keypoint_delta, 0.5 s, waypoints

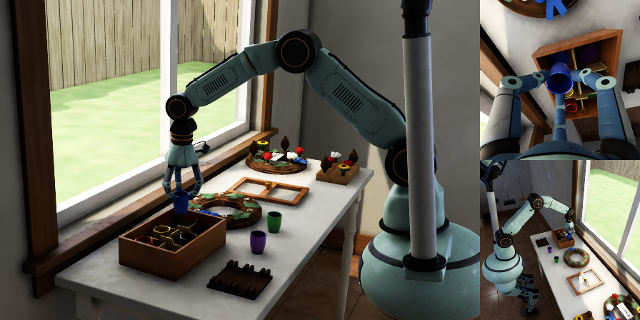R -140 576 1500, 0 100 0, 30 0 -96, 38, tips 0 -27 147, 23 13 146, -24 14 146. Base. Camera 716, 1 30 95, 100 -4 0

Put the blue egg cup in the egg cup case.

R496511498503500485494500513t500510496i489492495m510492495 B500500500
